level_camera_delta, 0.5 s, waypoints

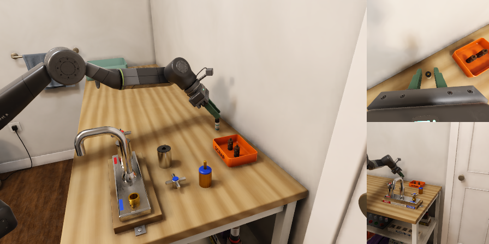R 112 368 823, 64 76 -7, -12 1 -99, 30. Camera 1262, -2 44 90, 100 5 0

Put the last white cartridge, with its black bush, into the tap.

R499540500500500500500
